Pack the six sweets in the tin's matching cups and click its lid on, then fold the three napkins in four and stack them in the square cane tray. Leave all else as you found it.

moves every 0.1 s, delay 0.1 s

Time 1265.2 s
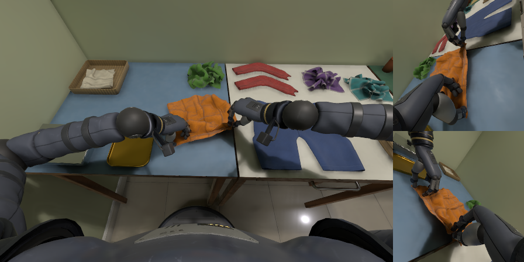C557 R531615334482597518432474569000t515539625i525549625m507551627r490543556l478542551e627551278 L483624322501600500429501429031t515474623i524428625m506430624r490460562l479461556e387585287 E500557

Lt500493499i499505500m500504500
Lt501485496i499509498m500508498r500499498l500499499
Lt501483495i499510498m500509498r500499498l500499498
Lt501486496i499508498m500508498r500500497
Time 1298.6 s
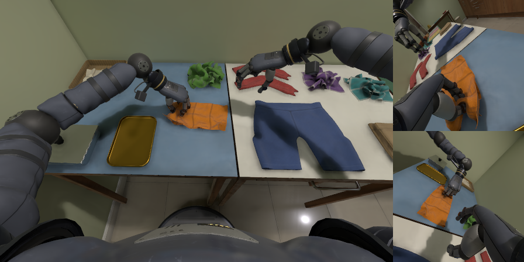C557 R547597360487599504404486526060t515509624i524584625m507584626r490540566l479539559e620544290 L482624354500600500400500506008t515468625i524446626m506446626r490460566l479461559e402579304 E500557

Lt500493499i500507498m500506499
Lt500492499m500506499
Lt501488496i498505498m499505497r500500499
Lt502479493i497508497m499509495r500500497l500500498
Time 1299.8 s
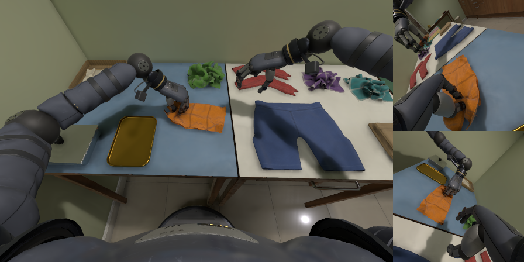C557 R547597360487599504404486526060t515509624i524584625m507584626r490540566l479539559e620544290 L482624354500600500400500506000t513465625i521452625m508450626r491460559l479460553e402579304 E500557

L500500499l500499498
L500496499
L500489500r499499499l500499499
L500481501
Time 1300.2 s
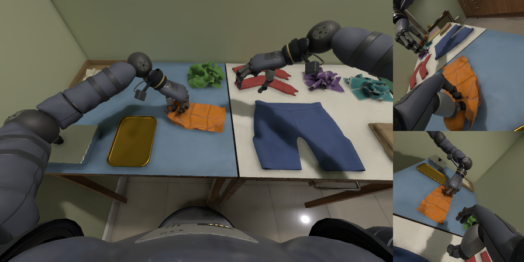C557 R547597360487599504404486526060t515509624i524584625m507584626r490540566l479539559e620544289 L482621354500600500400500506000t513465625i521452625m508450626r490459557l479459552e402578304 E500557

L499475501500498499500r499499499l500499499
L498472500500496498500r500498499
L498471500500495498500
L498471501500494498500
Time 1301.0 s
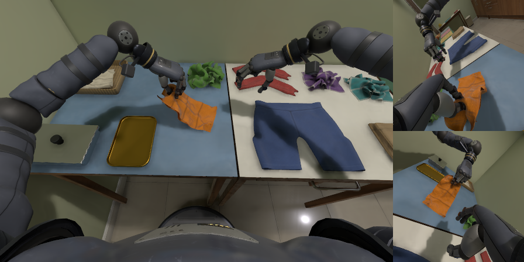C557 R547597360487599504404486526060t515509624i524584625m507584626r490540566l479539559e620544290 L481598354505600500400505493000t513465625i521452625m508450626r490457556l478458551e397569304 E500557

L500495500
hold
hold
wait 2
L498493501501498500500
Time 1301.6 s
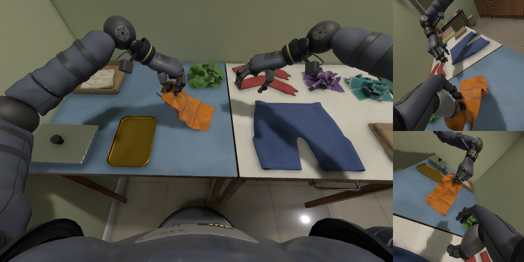C557 R547597360487599504404486526060t515509624i524584625m507584626r490540566l479539559e620544289 L481597354505600500400505492000t513465625i521452625m508450626r490457556l478458551e397568304 E500557

L496485503501495499500
L493477504500492498500
L491471505500490498500
L491468505501489498500
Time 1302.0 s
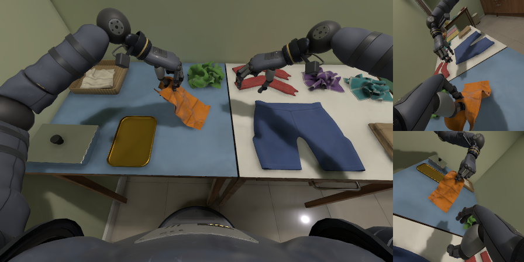C557 R547597360487599504404486526060t515509624i524584625m507584626r490540566l479539559e620544289 L478589356507600501402507483000t513465625i521452625m508450626r490457556l478458551e394565303 E500557

L491468506501488498500
R500500500 L491469506501489497500
L490469506501489497500
L486471507500489498500
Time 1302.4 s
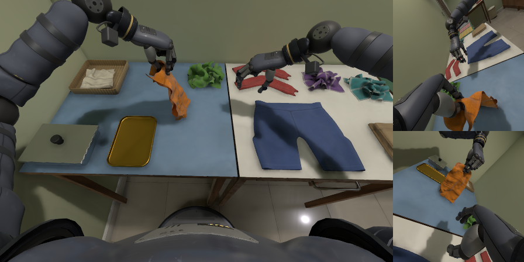C557 R547597360487599504404486526060t515509624i524584625m507584626r490540566l479539559e620544290 L474575359511599504407512466000t513465625i521452625m508450626r490457556l478458551e391559302 E500557

L482473509500489498500
L478478510501488498500e490487493
L475483511502487498500e486488489
L472488511502486499500e486492488
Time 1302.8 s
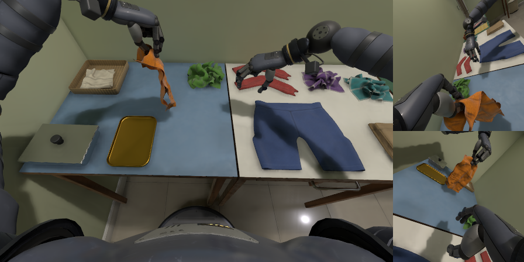C557 R547597360487599504404486526060t515509624i524584625m507584626r490540566l479539559e620544289 L466564363513599507415515450000t513465625i521452625m508450626r490457556l478458551e386554299 E500557

L470491511501487499500
L470492512501488499500
L470493513502488499500
L470493512502489499500
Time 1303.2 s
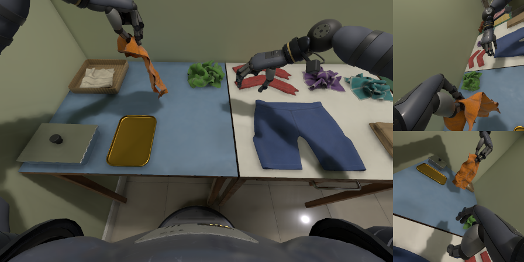C557 R547596360487599504404486526060t515509624i524584625m507584626r490540566l479539559e620544289 L453559369513598512427518434000t513465625i521452625m508450626r490457556l478458551e382552294 E500557

L470493512501489499500
L470493512501488499500
L471494512502488499500
L470494511502488499500
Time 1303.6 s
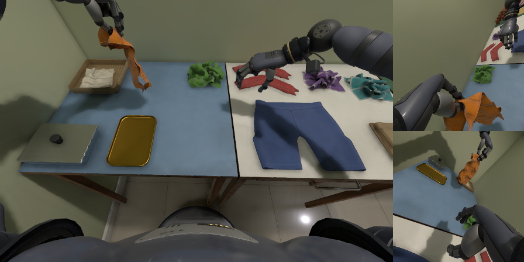C557 R547596360487599504404486526060t515509624i524584625m507584626r490540566l479539559e620544289 L439556374512598516440520423000t513465625i521452625m508450626r490457556l478458551e378551290 E500557

L469495510501488499500
L469497510501488499500
L469499510501489499500e494496492
L469501509501489500500
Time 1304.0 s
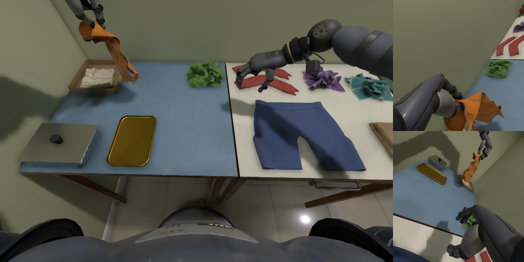C557 R547596360487599504404486526060t515509624i524584625m507584626r490540566l479539559e620543290 L426555379511597520455523413000t513465625i521452625m508450626r490457556l478458551e376550287 E500557

L469502508501488500500
L468503508501488500500
L468503509501488500500
L469503508501488500500
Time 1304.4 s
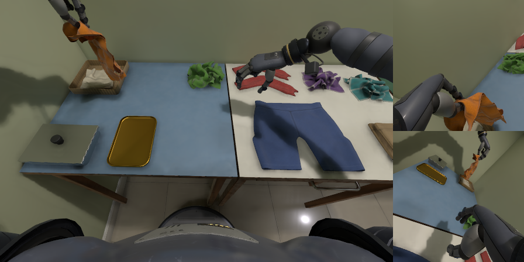C557 R547597360487599504404486526060t515509624i524584625m507584626r490540566l479539559e620544290 L411556383507597523472524407000t513465625i521452625m508450626r490457556l478458551e374551284 E500557

L469503508501488500500
L470502507501488500500
L472502507500489500500
L476502506500491501500
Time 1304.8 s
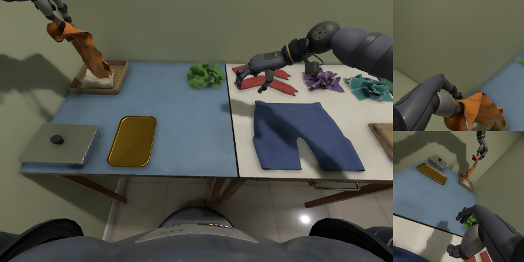C557 R547597360487599504404486526060t515509624i524584625m507584626r490540566l479539559e620544290 L397558387503597525489525404000t513465625i521452625m508450626r490457556l478458551e373551282 E500557

L481502505501493501500
L484501504501494500500
L487500503500495500500
L491500503500496500500
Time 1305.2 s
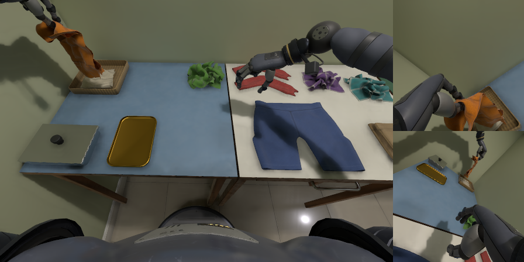C557 R547597360487599504404486526060t515509624i524584625m507584626r490540566l479539559e620544290 L389558389500597526499526403000t513465625i521452625m508450626r490457556l478458551e373551282 E500557

L494500502500497500500
L497500501
L499500500
hold
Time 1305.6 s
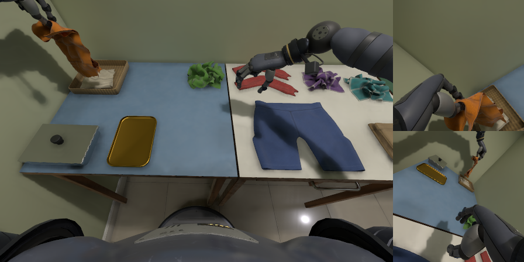C557 R547597360487599504404486526060t515509624i524584625m507584626r490540566l479539559e620544289 L386559390499597525503525403000t513465625i521452625m508450626r490457556l478458551e373551283 E500557

hold
hold
hold
hold
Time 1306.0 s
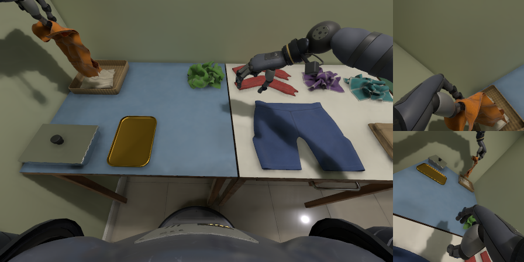C557 R547597360487599504404486526060t515509624i524584625m507584626r490540566l479539559e620544290 L386559390499597525503525403000t513465625i521452625m508450626r490457556l478458551e373551283 E500557

hold
L500501500500499500500
L500503500500498500500
L500506499500497500500e498500497
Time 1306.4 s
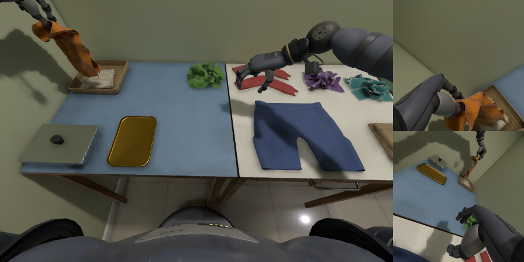C557 R547597360487599504404486526060t515509624i524584625m507584626r490540566l479539559e620544290 L386559390499597525504525403000t513465625i521452625m508450626r490457556l478458551e373551283 E500557

L500508499501495500500e497500495
L500510499501494500500
L500512499500493500500
L499512500500493500500
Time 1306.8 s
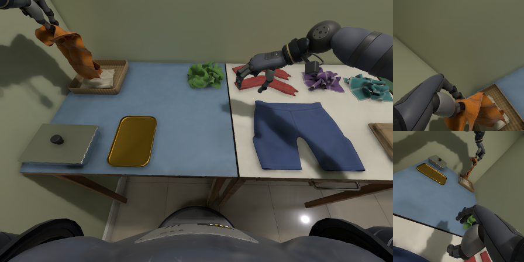C557 R547597360487599504404486526060t515509624i524584625m507584626r490540566l479539559e620544290 L386563390497597526511526404000t513465625i521452625m508450626r490457556l478458551e372552281 E500557

L499512500500493500500
L500511499500494500500
L499508499500496500500
L499505499499497500500
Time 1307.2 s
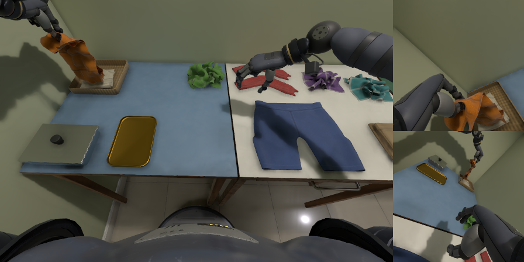C557 R547597360487599504404486526060t515509624i524584625m507584626r490540566l479539559e620544289 L386568389495596526520526406000t513465625i521452625m508450626r490457556l478458551e372553280 E500557

L500503500499498500500
hold
hold
hold
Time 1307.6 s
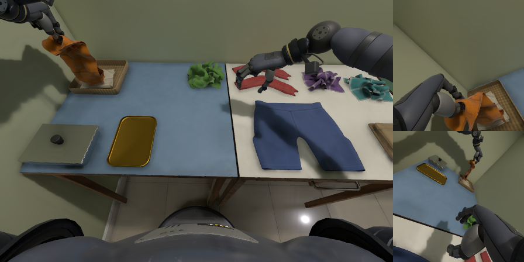C557 R547597360487599504404486526060t515509624i524584625m507584626r490540566l479539559e620544289 L386569389494597525523525406000t513465625i521452625m508450626r490457556l478458551e372553281 E500557

hold
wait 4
L500502500
L500505502
L500510505
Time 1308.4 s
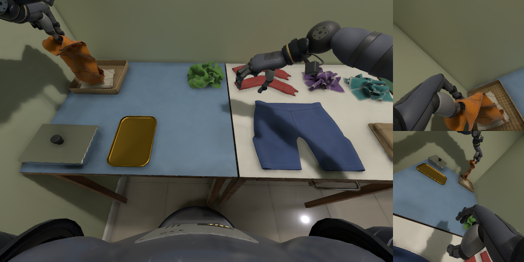C557 R547597360487599504404486526060t515509624i524584625m507584626r490540566l479539559e620544290 L386570390494597525523526406000t513465625i521452625m508450626r490457556l478458551e372554281 E500557

L499514508501500500500
L499516511502500500500
L500516514504501501500
L500516516505501502500
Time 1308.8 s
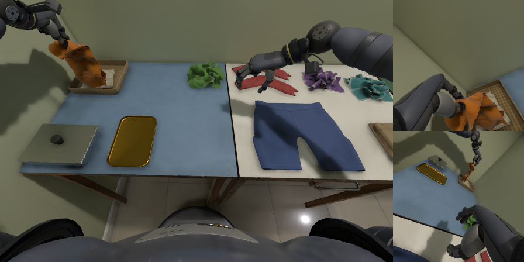C557 R547597360487599504404486526060t515509624i524584625m507584626r490540566l479539559e620544290 L385576394494596527522528406000t513465625i521452625m508450626r490457556l478458551e374557283 E500557

L499516517504501501500
L499515517505501501500
L499515517506501501500
L499515516507501501500
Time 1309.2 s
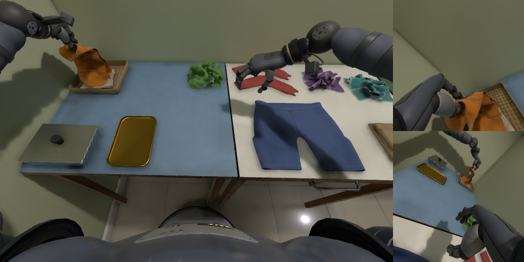C557 R547597360487599504404486526060t515509624i524584625m507584626r490540566l479539559e620544289 L385583402493594534520535408000t513465625i521452625m508450626r490457556l478458551e376561286 E500557

L499515516507501502500
L499515517507502502500e506506506
L499515517507502501500
L499515516507502501500
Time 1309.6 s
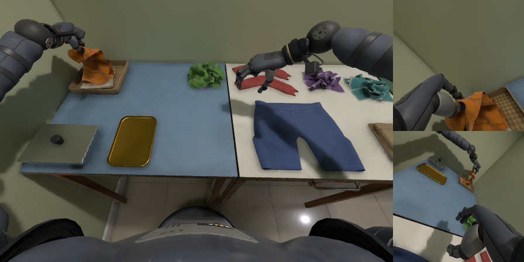C557 R547597360487599504404486526060t515509624i524584625m507584626r490540566l479539559e620544290 L384590410491590544517544412000t513465625i521452625m508450626r490457556l478458551e379564289 E500557

L499516516507502501500
L498516516507502501500
L499517515506501501500
L499517515506501501500
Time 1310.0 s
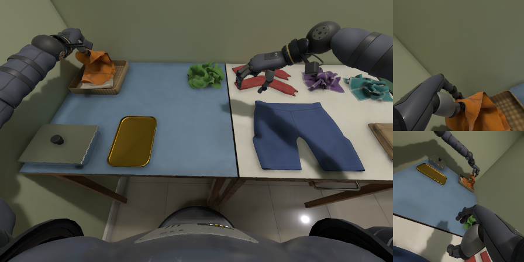C557 R547597360487599504404486526060t515509624i524584625m507584626r490540566l479539559e620544290 L384597417492585553514553416000t513465625i521452625m508450626r490457556l478458551e384569292 E500557

L499517514506501501500
L499515512505501501500
L499512509504501501500
L499507506
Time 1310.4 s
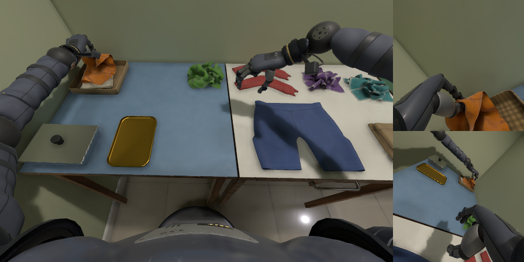C557 R547597360487599504404486526060t515509624i524584625m507584626r490540566l479539559e620544289 L384604423492580559511560421000t513465625i521452625m508450626r490457556l478458551e390573296 E500557

L500504503502500500500
hold
hold
hold
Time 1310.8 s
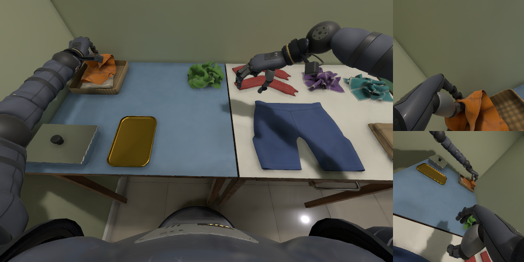C557 R547597360487599504404486526060t515509624i524584625m507584626r490540566l479539559e620544290 L383606425492579561511562422000t513465625i521452625m508450626r490457556l478458551e391575297 E500557

L500500500
hold
L500497499499500500500
L500495497498500500500
L500490493497500500500
L501485490496499499500
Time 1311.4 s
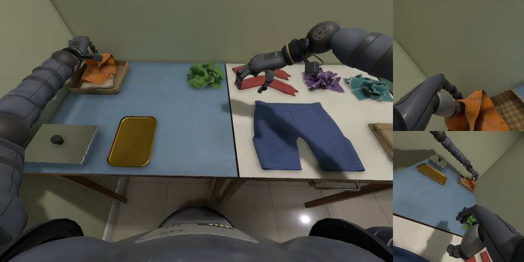C557 R547597360487599504404486526060t515509624i524584625m507584626r490540566l479539559e620544289 L383604424492580559511560421000t513465625i521452625m508450626r490457556l478458551e389573296 E500557

L501482488495498499500
L501481487494498499500
L501480486494499499500
L501480486494499499500
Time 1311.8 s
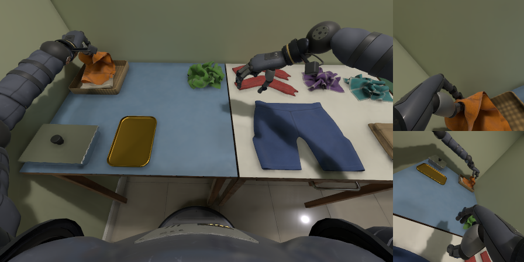C557 R547597360487599504404486526060t515509624i524584625m507584626r490540566l479539559e620544290 L384596418491585553514553417000t513465625i521452625m508450626r490457556l478458551e383568292 E500557

L501481486492499499500
L501481486491499498500
L502481485491499498500e493484496
L502481485492499498500e493483496
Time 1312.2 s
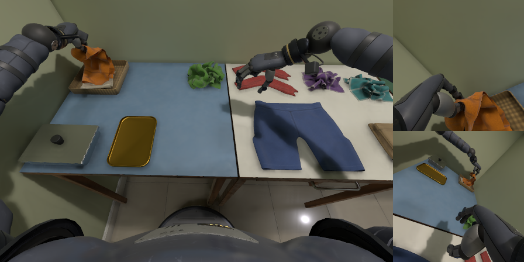C557 R547597360487599504404486526060t515509624i524584625m507584626r490540566l479539559e620544290 L384588411492590542516543411000t513465625i521452625m508450626r490457556l478458551e379561290 E500557

L501481485492499499500e495486497
L500481485492499499500
L501481485492499498500
L500481485491499498500
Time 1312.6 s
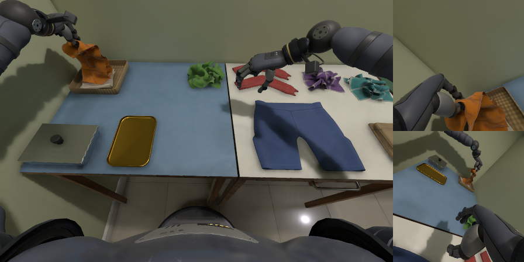C557 R547597360487599504404486526060t515509624i524584625m507584626r490540566l479539559e620544290 L385580404494595531519532407000t513465625i521452625m508450626r490457556l478458551e378555289 E500557

L500481486492499498500
L501481486493499499500
L501481485493500499500
L501481485493500498500
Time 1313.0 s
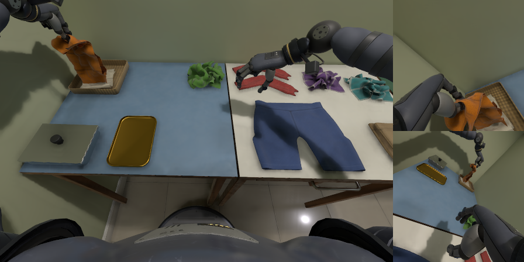C557 R547597360487599504404486526060t515509624i524584625m507584626r490540566l479539559e620544289 L385571397496598520521520404000t513465625i521452625m508450626r490457556l478458551e377551289 E500557

L500483484493499498500
L500485483492499499500
L501489481492500498500
L501493479492500498500
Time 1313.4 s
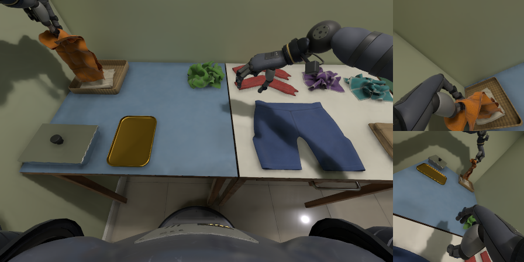C557 R547597360487599504404486526060t515509624i524584625m507584626r490540566l479539559e620544290 L385564389498600508522509403000t513465625i521452625m508450626r490457556l478458551e377547288 E500557

L500497478492500498500
L500500477492500498500
L501504478492500498500
L501509481493500499500
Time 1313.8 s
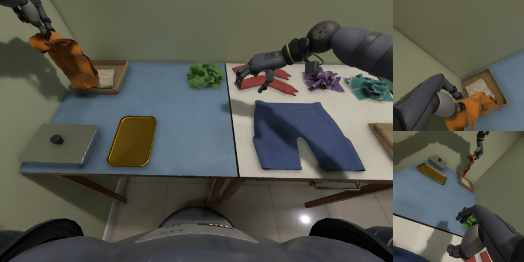C557 R547597360487599504404486526060t515509624i524584625m507584626r490540566l479539559e620544290 L386564379501600497522496402000t513465625i521452625m508450626r490457556l478458551e374547285 E500557

L501515485495500499500e494501490
L501520491
L500520500501500500500
L500518508503500501500
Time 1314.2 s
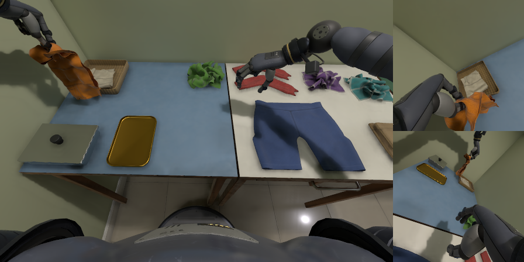C557 R547597360487599504404486526060t515509624i524584625m507584626r490540566l479539559e620544290 L386571374502600491522491403000t513465625i521452625m508450626r490457556l478458551e372548281 E500557

L500512516505500501500
L500507521507500501500
L500505522508500502500
L500504522509500503500
